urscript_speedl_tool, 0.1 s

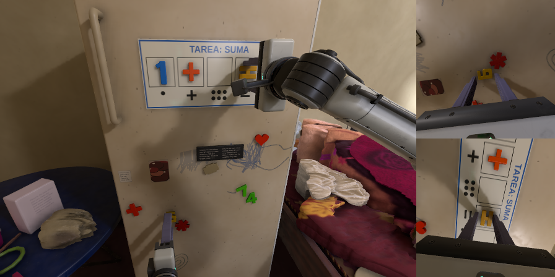R 106 26 525, -14 1 99, -1 -100 1, 42. L -132 500 471, -15 0 99, 1 100 0, 53. Base. Head -2 22. Camera 1200, 0 37 93, 100 0 0

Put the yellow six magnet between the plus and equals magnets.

speedl(in_tool([0.000, 0.000, 0.000, 0.00, 0.00, 0.00]), a=5) # right
rq_move(171) # right
speedl(in_tool([-0.005, 0.003, 0.052, 0.00, 0.00, 0.00]), a=5) # left
rq_move(149) # left
set_base([0.000, 0.000, 0.00])
set_head([0.00, 0.00])
